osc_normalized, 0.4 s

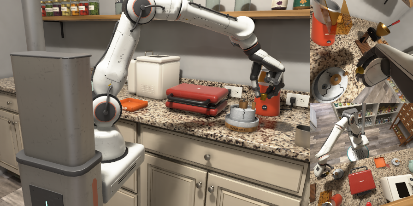R 469 -531 178, 0 1 -100, 40 -92 -1, 21, tips 21 46 176, 34 88 177, 9 89 177, -14 60 80, -31 59 72. Base. Camera -655 -477 425, 89 35 -28, 37 -93 1

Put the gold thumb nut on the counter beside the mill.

[-0.128, -0.306, -0.322, 0.000, 0.000, 0.000, 0.91, 0.000, 0.000, 0.000, 0.000, 0.000, 0.000, 0.000, 0.000, 0.000, 0.000, 0.000, 0.000, 0.000, 0.000, 0.000, 0.000, 0.000, 0.000]
